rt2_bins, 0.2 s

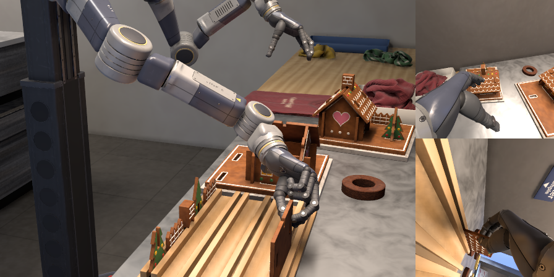R 662 -432 82, 1 -84 -55, 100 1 0, 2, tips 16 39 124, 21 56 123, 4 56 122, -10 40 66, -22 39 60. L 512 282 251, 8 -49 -87, -99 -17 0, 96, tips 15 12 123, 21 -106 124, 4 -106 125, -13 -107 122, -28 -104 102. Base. Camera 815 -1348 559, -31 89 -33, 95 32 0

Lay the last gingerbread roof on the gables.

0 128 128 139 128 128 128 255 128 128 128 128 128 128 128 128 128 128 128 128 128 128 128 128 128 128 128 128 128 0 128 128 128 128 128 128 128 128 128 128 128 128 128 128 128 128 128 128
